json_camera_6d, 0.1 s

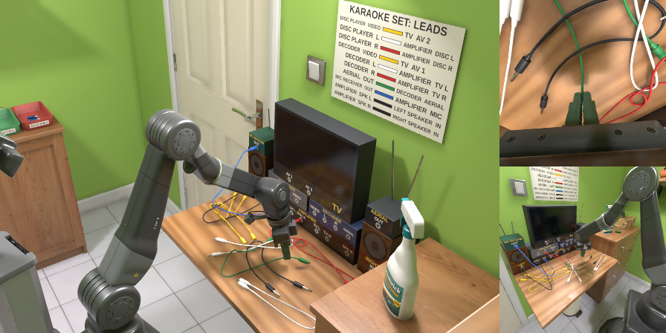R 111 265 1491, 20 86 47, 4 -49 87, 3. Base. Camera 1822, -1 -87 -49
{"arm": {"position": [0.111, 0.265, 1.491], "rotation": [-0.978, 0.157, 0.135, 0.041, -0.491, 0.870], "gripper": 0.003}, "base": [0.000, 0.000, 0.000]}

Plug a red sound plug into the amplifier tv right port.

{"arm": {"position": [0.117, 0.278, 1.495], "rotation": [-0.941, 0.074, 0.329, 0.256, -0.479, 0.840], "gripper": 0.000}, "base": [0.000, 0.000, 0.000]}
